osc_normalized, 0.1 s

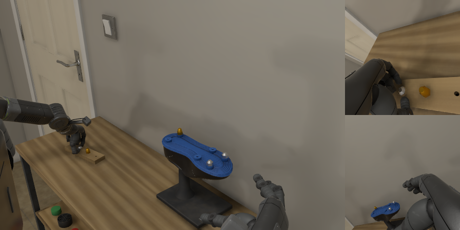R 461 -99 357, -21 95 -22, 93 27 25, 96, tips 15 -12 123, 21 106 124, 4 106 125, -13 107 122, -28 104 102. L 189 798 12, 0 0 -100, -39 -92 0, 16, tips 17 -25 106, 17 -69 107, 7 -44 74, -10 -40 66, -21 -39 59. Base. Camera 246 -622 785, 20 88 -43, 97 -24 -6

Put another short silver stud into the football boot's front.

[0.000, 0.000, 0.000, 0.000, 0.000, 0.000, -1.00, 0.000, 0.000, 0.000, 0.000, 0.000, 0.000, 0.000, 0.000, 0.000, 0.000, 0.000, 0.000, 0.000, 0.000, 0.000, 0.000, 0.000, 0.000, 0.000, 0.000, 0.000, 0.76, 0.001, -0.031, 0.002, 0.000, 0.026, -0.002, 0.000, 0.000, 0.000, 0.000, 0.000, 0.000, 0.000, 0.000, 0.000, 0.000, 0.000, 0.000]
